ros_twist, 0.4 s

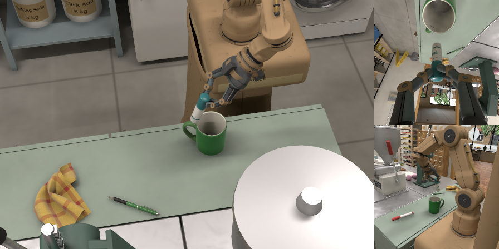R 360 -146 221, 5 -65 -76, 96 25 -15, 11, tips 0 -14 122, 10 7 122, -10 17 123. Camera 1200 -328 1295, -58 9 -81, 16 99 -1

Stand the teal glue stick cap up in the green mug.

twist: {linear: {x: -0.031, y: 0.013, z: -0.044}, angular: {x: -0.02, y: -0.33, z: -0.36}}
gripper: {position: 0.001}
thumb: {thumb_x: 0.000, thumb_y: 0.000, thumb_z: 0.000}
index: {index_x: 0.000, index_y: 0.000, index_z: 0.000}
middle: {middle_x: 0.000, middle_y: 0.000, middle_z: 0.000}
